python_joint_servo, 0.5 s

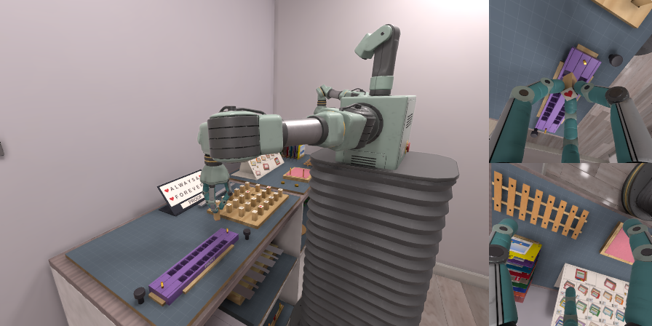R joints 111 65 -104 49 -130 124 30, 471 -642 279, 0 0 -100, 0 100 0, 142, tips 0 -82 147, 71 41 147, -71 41 147. L joints 103 77 -110 117 -122 99 -107, 384 416 143, -1 1 -100, -45 -89 -1, 16, tips 0 14 146, 16 -9 146, -14 -8 147. Torso joints 383. Base. Camera -131 872 492, 62 -73 -28, -77 -64 -2
right.servo_j([1.944, 1.128, -1.813, 0.850, -2.272, 2.168, 0.523])
right.gripper.move(0.142)
right.move_thumb(0.000, -0.082, 0.147)
right.move_index(0.071, 0.041, 0.147)
right.move_middle(-0.071, 0.041, 0.147)
left.servo_j([1.793, 1.340, -1.926, 2.039, -2.124, 1.723, -1.869])
left.gripper.move(0.016)
left.move_thumb(0.000, 0.014, 0.146)
left.move_index(0.016, -0.009, 0.146)
left.move_middle(-0.014, -0.008, 0.147)
torso.move(0.383)
base.move(0.000, 0.000, 0.000)

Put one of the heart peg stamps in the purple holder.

right.servo_j([1.942, 1.126, -1.813, 0.847, -2.272, 2.167, 0.523])
left.servo_j([1.796, 1.629, -1.881, 1.782, -2.192, 1.814, -1.965])
left.gripper.move(0.001)
left.move_thumb(0.000, 0.012, 0.145)
left.move_index(0.009, -0.008, 0.143)
left.move_middle(-0.008, -0.005, 0.144)
